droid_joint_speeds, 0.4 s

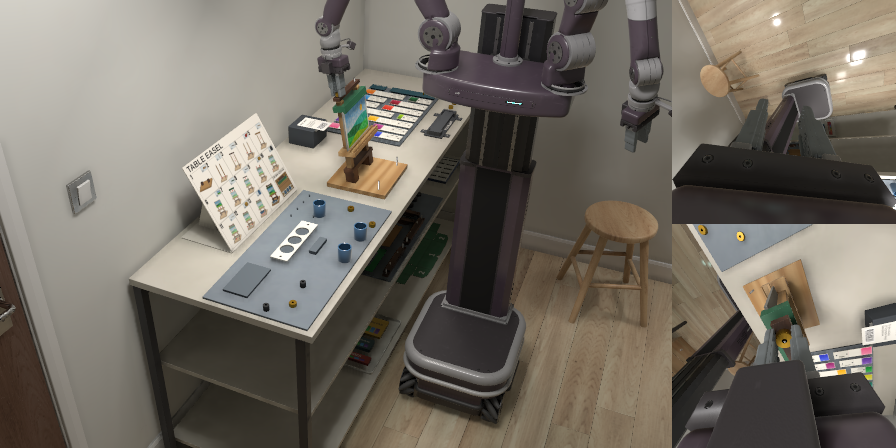R joints 93 26 33 96 -1 35 -80, 42 -521 1143, 0 17 -99, -21 -96 -17, 19. L joints 47 6 27 123 -27 33 -142, 191 410 1224, -25 9 -96, 84 -47 -27, 40. Torso joints 978. Base. Camera 2085 365 2112, -76 -33 -56, -40 92 0

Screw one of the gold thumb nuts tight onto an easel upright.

[0.00, -0.01, 0.01, 0.00, 0.00, 0.00, 2.06, 0.90, 0.00, 0.00, 0.00, 0.00, 0.00, 0.00, 0.00, 0.57, 0.000, 0.000, 0.000, 0.000]
